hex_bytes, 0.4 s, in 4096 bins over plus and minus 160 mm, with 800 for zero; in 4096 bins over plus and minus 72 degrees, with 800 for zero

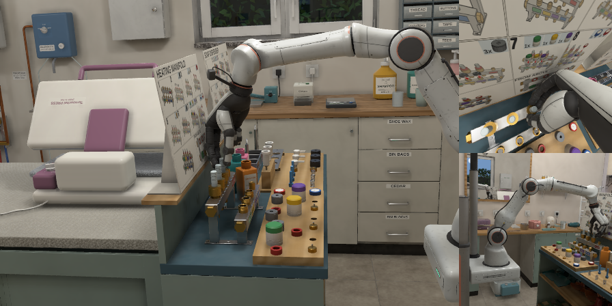R -40 396 1461, 0 91 -41, -53 35 78, 22, tips 21 45 177, 33 88 178, 9 89 178, -14 58 93, -31 56 83. Base. Camera 1435, -1 25 97, 100 5 0

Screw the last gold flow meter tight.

80080080080180580CED97FE8548018017C57FF7FD7B980080080080080C7FA813800800800
